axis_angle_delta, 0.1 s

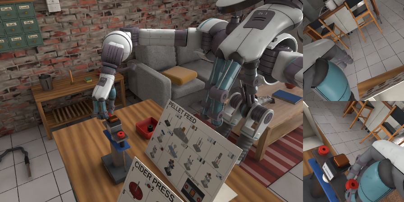R 785 -17 270, 0 1 -100, 82 57 0, 18, tips 22 37 153, 34 76 154, 9 75 155. L 679 524 576, 0 0 -100, -98 -19 0, 119, tips 21 14 152, 30 -130 154, 6 -130 154. Base. Camera 989 773 793, -40 -76 -51, -87 48 -3

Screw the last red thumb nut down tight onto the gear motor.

right position: 0.1 -0.2 -0.7; gripper: 0.3; thumb: 0.1 1.5 -0.4; index: -0.1 -0.8 -0.2; middle: 0.0 -0.8 -0.3
left position: 0.0 0.0 0.0
base: 0.0 0.0 0.0
